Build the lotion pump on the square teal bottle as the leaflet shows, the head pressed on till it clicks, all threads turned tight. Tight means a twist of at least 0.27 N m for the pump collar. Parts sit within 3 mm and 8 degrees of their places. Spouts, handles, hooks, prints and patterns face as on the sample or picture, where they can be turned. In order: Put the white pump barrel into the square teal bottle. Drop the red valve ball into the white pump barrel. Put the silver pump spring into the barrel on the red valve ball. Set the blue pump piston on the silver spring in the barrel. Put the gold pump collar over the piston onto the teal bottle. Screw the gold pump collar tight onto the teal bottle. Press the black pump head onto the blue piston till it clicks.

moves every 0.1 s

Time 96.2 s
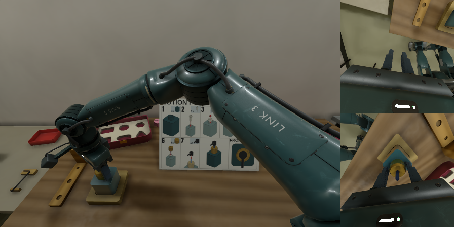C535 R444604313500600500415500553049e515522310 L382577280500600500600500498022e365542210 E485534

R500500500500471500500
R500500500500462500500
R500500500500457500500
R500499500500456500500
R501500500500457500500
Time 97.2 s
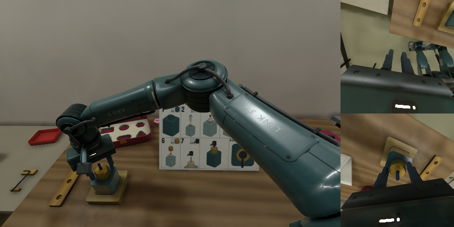C535 R445604313500600500418500443049e517528313 L382577280500600500600500498022e365542210 E485534

hold
R500500500500500500481
hold
hold
hold
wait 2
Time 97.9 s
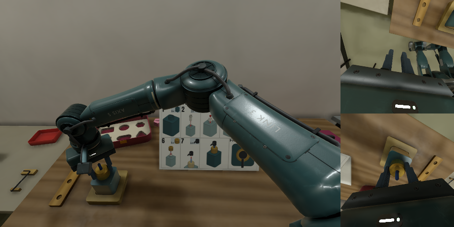C535 R444604313500600500418500443040e517528313 L382577280500600500600500498022e365542210 E485534

R501500500500512500500
R501500500500525500500
R500501500500539500500e497491496
R500501500500549500500
R501501500500555500500
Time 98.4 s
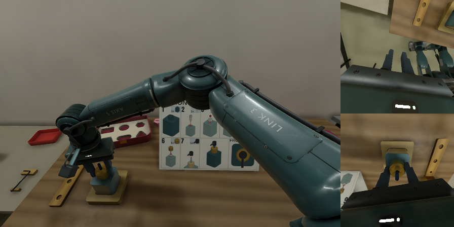C535 R444604313500600500401500488040e516525312 L382578280500600500600500498022e365542210 E485534

R501501500500557500500
R501501501500549500500
R502501501500537500500
R502501501499521500500
hold
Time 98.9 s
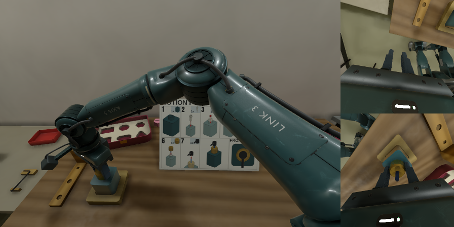C535 R444604313500600500415500552040e515522310 L382578280500600500600500498022e365542210 E485534

R502501500500506500500
hold
hold
R502501500500503500511
hold
